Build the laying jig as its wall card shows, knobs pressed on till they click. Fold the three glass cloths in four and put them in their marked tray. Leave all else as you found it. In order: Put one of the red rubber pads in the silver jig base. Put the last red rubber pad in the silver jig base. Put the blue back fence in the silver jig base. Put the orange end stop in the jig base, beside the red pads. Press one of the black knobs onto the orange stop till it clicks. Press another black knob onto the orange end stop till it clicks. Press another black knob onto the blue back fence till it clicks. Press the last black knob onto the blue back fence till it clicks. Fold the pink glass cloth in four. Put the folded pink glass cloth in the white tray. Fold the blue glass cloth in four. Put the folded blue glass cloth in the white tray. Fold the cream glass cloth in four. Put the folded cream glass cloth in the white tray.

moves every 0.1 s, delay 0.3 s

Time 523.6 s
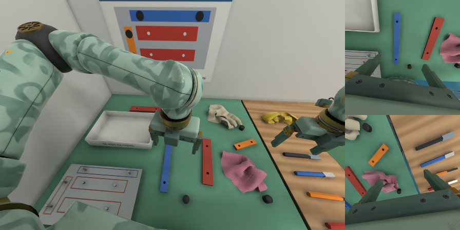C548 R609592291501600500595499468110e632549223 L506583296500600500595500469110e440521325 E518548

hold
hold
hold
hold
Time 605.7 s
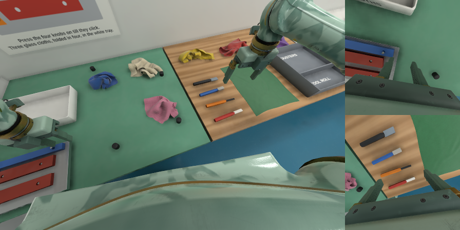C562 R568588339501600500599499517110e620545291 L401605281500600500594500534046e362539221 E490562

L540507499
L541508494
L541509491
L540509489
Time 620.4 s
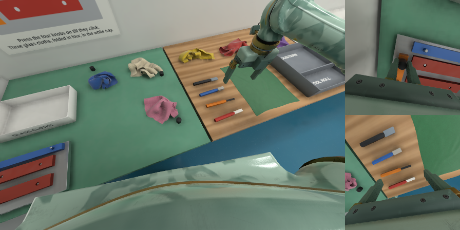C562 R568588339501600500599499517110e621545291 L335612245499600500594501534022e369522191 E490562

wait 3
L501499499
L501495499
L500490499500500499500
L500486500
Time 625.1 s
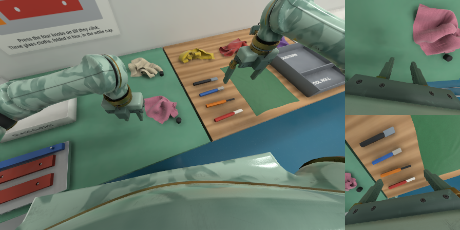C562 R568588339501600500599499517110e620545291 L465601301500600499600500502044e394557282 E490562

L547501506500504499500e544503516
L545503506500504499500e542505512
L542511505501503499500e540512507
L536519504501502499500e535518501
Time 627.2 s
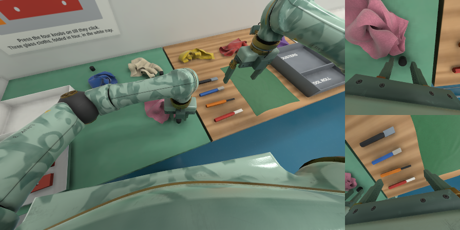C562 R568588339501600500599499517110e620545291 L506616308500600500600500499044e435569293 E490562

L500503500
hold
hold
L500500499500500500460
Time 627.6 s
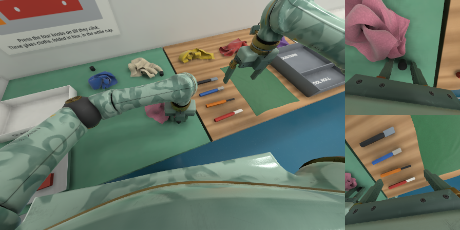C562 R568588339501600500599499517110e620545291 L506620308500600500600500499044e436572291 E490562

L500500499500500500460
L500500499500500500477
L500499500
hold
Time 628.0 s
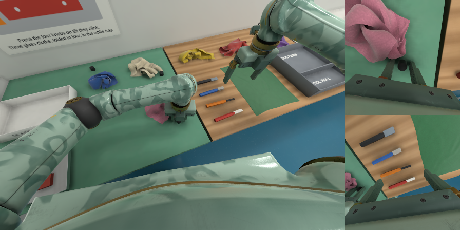C562 R568588339501600500599499517110e620545291 L506620308500600500600500499023e436572291 E490562

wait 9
L500490499
L500480498
L499468497
L497462496
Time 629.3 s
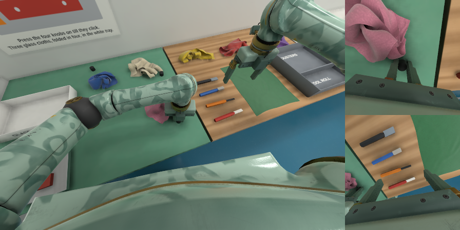C562 R568588339501600500599499517110e620545291 L506620308500600500600500499023e436572291 E490562

L490465496e490474510
L482472495500499501500e483480505
L471483494500498501500
L462491494499497500500
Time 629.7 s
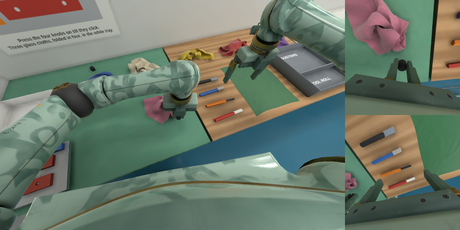C562 R568588339501600500599499517110e620545291 L505607307501600501600499499023e435563295 E490562

L457497493499497500500
L455498493e457500487
L454499493500498501500e457502484
L453500493500497501500e457501481
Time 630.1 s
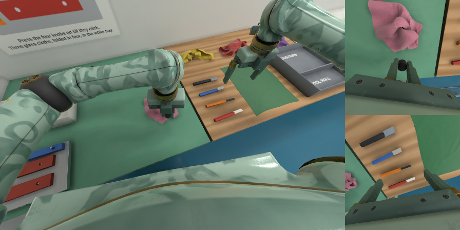C562 R568588339501600500599499517110e620545291 L493601305501600501600499503023e423557296 E490562

L454500493499497500500e458499478
L454499493499497500500e459499474
L454499493500497501500e460498471
L454500493500497501500e462498469
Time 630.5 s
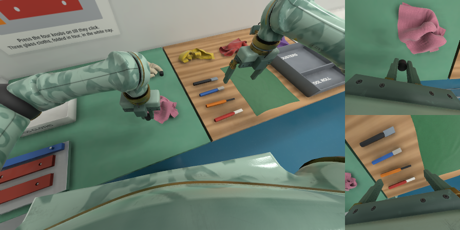C562 R568588339501600500599499517110e621545290 L474600302501600501600499506023e405557289 E490562

L453500493500497501500e464498466
L453500492499497501500
L454499493500497500500
L455500492500497500500
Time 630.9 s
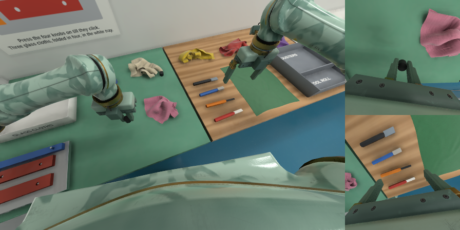C562 R568588339501600500599499517110e620545291 L455600299501600501599499510023e388557277 E490562

L455500490500497501500
L457500488499497501500
L459499485500497500500
L460499481500497500500
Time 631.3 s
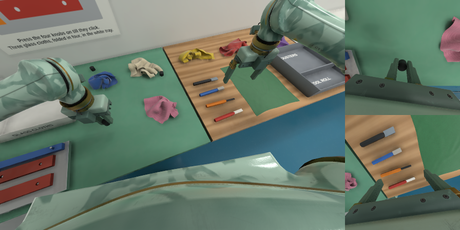C562 R568588339501600500599499517110e621545291 L435600296501600501599499514023e375555261 E490562

L462500477500497500500
L464500474499497501500
L465500471500497501500
L465500470500497500500
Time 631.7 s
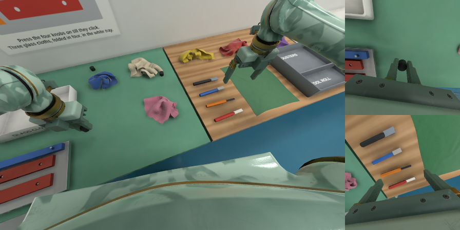C562 R568588339501600500599499517110e621545291 L418600290501600501598499519023e366550242 E490562

L465500469500496500500
L466499470499496500500
L466499469499497500500
L465500470500497500500
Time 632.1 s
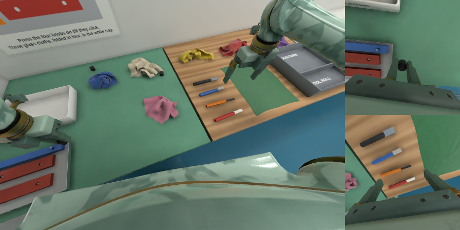C562 R568588339501600500599499517110e621545291 L403600278500600501597500523023e362538221 E490562

L465500470500497500500
L465500470500497500500
L466500470500497500500
L466500470500496500500
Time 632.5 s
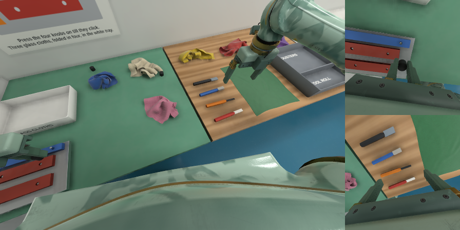C562 R568588339501600500599499517110e621545291 L388600265500600500596500528023e365523202 E490562

L465500471e516489475
L464501471500497501500e515494478
L464502471e513496482
L464503472e510498485
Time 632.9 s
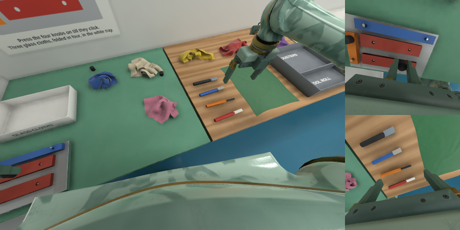C562 R568588339501600500599499517110e621545291 L374600253501600501595499532023e373514188 E490562

L464503473500500500500e507502489
L463504473
L464506473
L466508476
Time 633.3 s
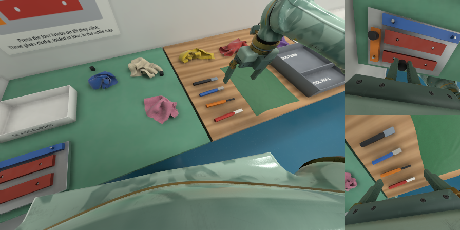C562 R568588339501600500599499517110e620545291 L358601241500600501594499534023e378512180 E490562

L473511483
L482513491
L491509497
hold
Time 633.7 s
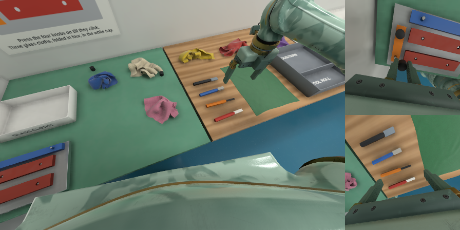C562 R568588339501600500599499517110e621545291 L344604230501600501594499534023e380514177 E490562

L501500500
hold
hold
hold
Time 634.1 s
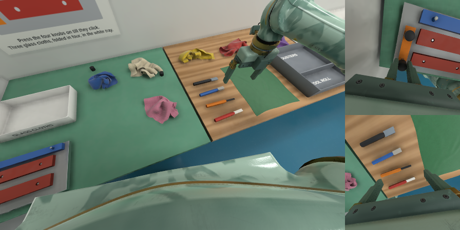C562 R568588339501600500599499517110e621545291 L340607229500600500594500534023e378516179 E490562

L501500500
L502501500
L502502500
hold
L500501500
L500501500e500504498
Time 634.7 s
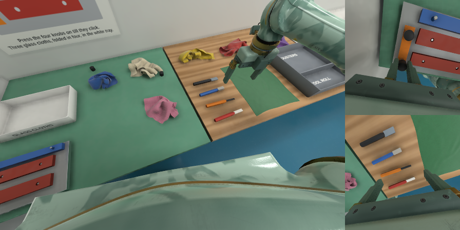C562 R568588339501600500599499517110e621545291 L341608229500600500594500534023e378516178 E490562

L500502499
L500502499
hold
L500501500
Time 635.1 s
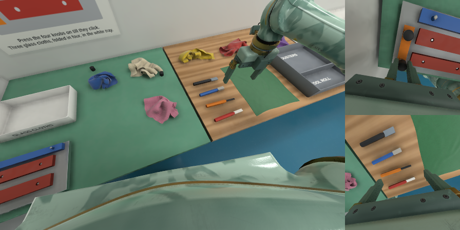C562 R568588339501600500599499517110e621545291 L341608229500600500594500534023e378516178 E490562

L500501500
L500502500
hold
L500501500
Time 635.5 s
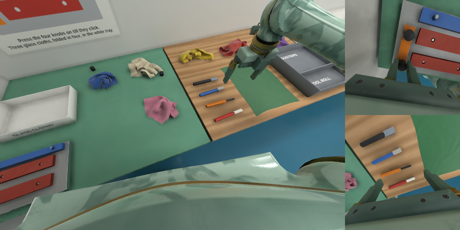C562 R568588339501600500599499517110e621545291 L341609229500600500594500534023e378517178 E490562

L500502500
L500503500
hold
L500500500
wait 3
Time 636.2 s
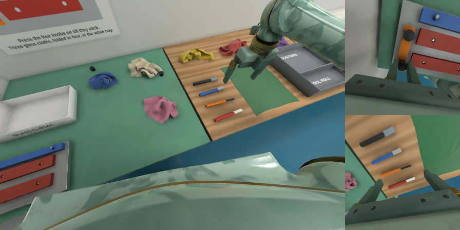C562 R568588339501600500599499517110e620545291 L341610229500600500594500534023e377517179 E490562

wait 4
L499499500
L499500500
hold
L500501499
hold
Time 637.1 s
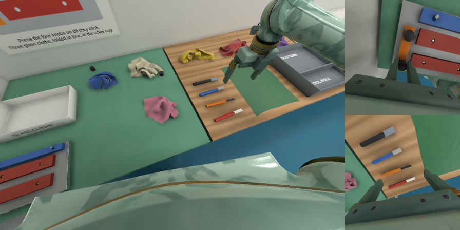C562 R568588339501600500599499517110e620545291 L341610229500600500594500534023e378517179 E490562

L500501499
L501502499
hold
L501503499
hold
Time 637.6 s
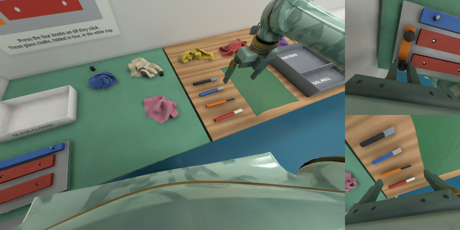C562 R568588339501600500599499517110e620545291 L341610229500600501594500534023e377517179 E490562

L501504499
hold
L500500499500500500500
hold
hold
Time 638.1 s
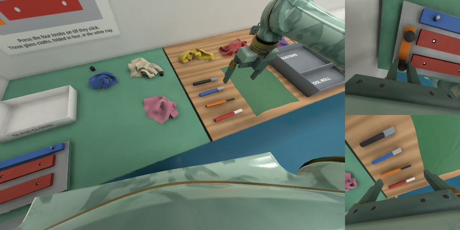C562 R568588339501600500599499517110e620545291 L340610229499600501594500534023e377517179 E490562

hold
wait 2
L501499499
L501500499499500499500
hold
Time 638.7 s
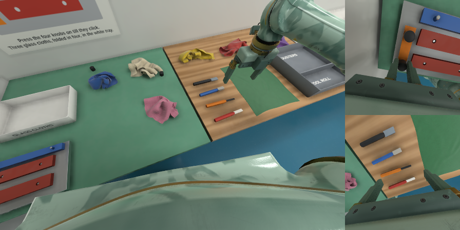C562 R568588339501600500599499517110e621545291 L340610229499600501594500534023e378517179 E490562

L501501499
hold
L501502499500500500500
hold
hold
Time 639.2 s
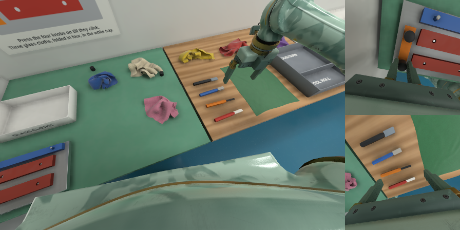C562 R568588339501600500599499517110e621545291 L340610229500600500594500534023e377517179 E490562

L501501499
L501502499
L501502499
L501502499
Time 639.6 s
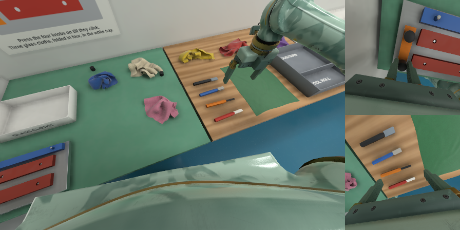C562 R568588339501600500599499517110e621545291 L341611229500600501594500534023e377517179 E490562

hold
L501502499
hold
L501502499
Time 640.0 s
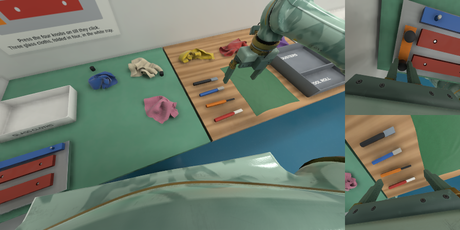C562 R568588339501600500599499517110e621545291 L341612229500600501594500534023e377518179 E490562

hold
L501501499
L501501499
L501502499
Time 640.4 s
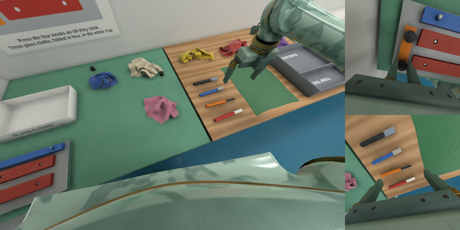C562 R568588339501600500599499517110e621545291 L341612229500600500594500534023e377518179 E490562

hold
L501503499
hold
L501504499
hold
L501505499
hold
L501506499
hold
L501507499
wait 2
L501507499
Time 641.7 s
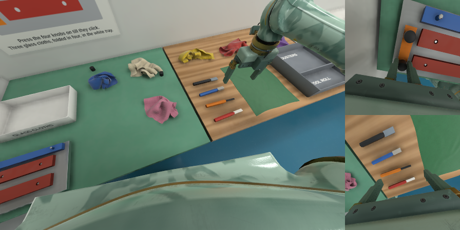C562 R568588339501600500599499517110e620545291 L340612229499600500594500534023e376518180 E490562

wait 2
L501505499
L501503499
L501501499
L501499499
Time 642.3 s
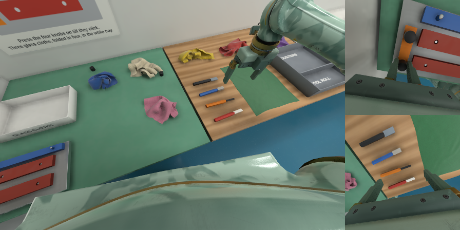C562 R568588339501600500599499517110e620545291 L340613229500600500594500534023e376518180 E490562

L501498499
L501497499
hold
hold
hold
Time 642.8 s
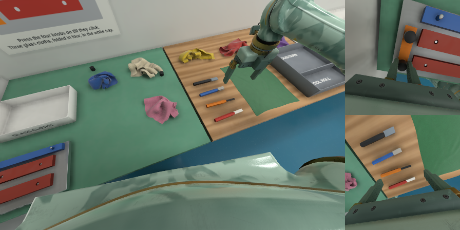C562 R568588339501600500599499517110e621545291 L341613229500600500594500534023e377518180 E490562

hold
hold
L501499499
hold
hold
hold
L500499499
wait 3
L500499499500500500521
hold
hold
L500500501
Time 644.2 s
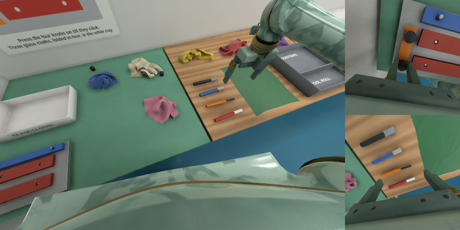C562 R568588339501600500599499517110e621545291 L340613229500600500594500534026e377518180 E490562

hold
hold
L500498500
L501492499
